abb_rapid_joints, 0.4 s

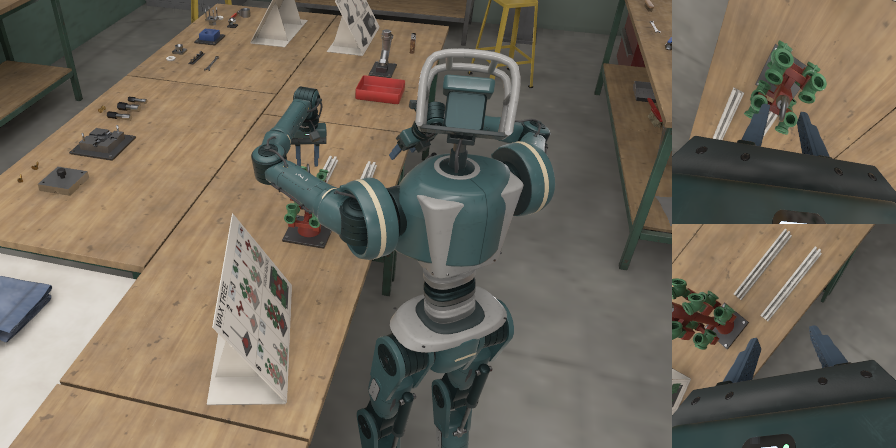R joints 76 45 -67 122 -123 89 60, 488 -137 284, 55 11 -82, 19 -98 -1, 69. L joints 91 24 -83 68 -92 98 -156, 571 144 268, 0 0 -100, 35 94 0, 40. Torso joints 500. Base. Camera -986 762 1283, 73 -33 -60, -41 -91 1
T_ROB_R: MoveAbsJ [75.5,44.6,-67.4,121.9,-122.8,88.9,59.9], vmax, fine, tool0;
T_ROB_R: g_MoveTo 68.8;
T_ROB_L: MoveAbsJ [91.4,23.6,-82.6,67.5,-92.1,97.7,-156.4], vmax, fine, tool0;
T_ROB_L: g_MoveTo 40.1;
Set_torso [500.4];
Set_base [0.0,0.0,0.0];

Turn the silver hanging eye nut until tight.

T_ROB_L: MoveAbsJ [95.4,35.1,-79.8,78.8,-88.5,103.7,-155.9], vmax, fine, tool0;
